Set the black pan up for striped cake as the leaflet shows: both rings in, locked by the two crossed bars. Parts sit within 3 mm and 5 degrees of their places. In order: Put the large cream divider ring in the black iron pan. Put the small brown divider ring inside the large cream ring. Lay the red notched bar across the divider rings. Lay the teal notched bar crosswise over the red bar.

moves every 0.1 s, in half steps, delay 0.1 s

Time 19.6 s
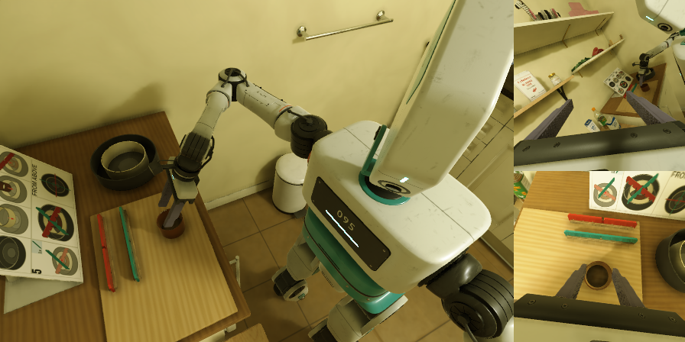C551 R436692364458589481460500592065e482637450 L561603240406507532532542585128e631672230

R500532500
R500530500
R500530500
R500532500
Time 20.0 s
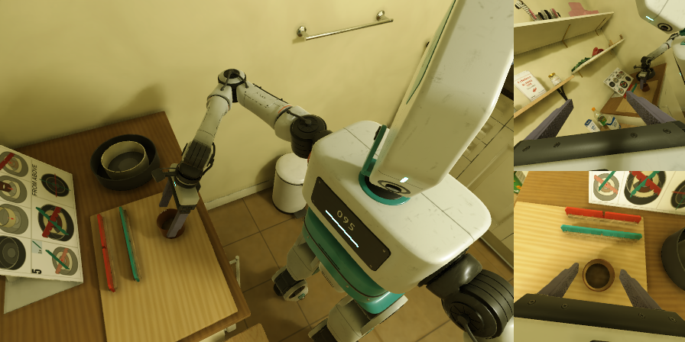C551 R436699364458589481460500592099e482638450 L561603239406507532532542585128e631672230

R500530500
R500520500
R500512500
R500504500
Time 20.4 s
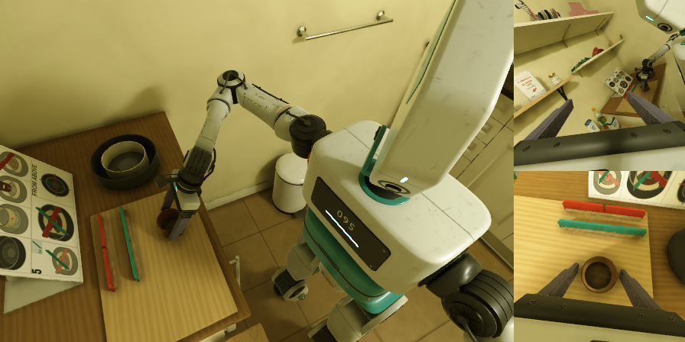C551 R436705364458589481460500592099e482639450 L561603239406507532532542585128e631672230

hold
hold
hold
R500500500500500500473
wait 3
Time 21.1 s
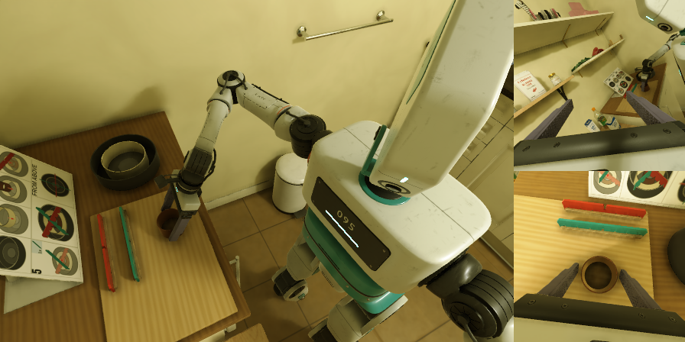C551 R436705364458589481460500592098e482639449 L561603239406507532532542585128e631672230

hold
hold
R500500500500500500495
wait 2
R500472500
R496440505500502500500
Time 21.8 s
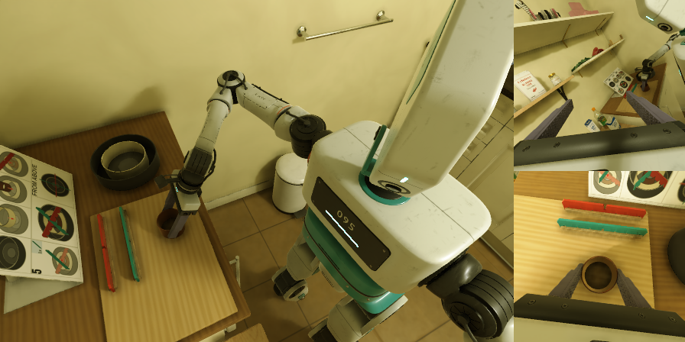C551 R436705364458589481460500592076e482639450 L561603239406507532532542585128e631672230

R484424520500506500500
R471424539500510500500
R456442556500514500500
R443464570500518500500
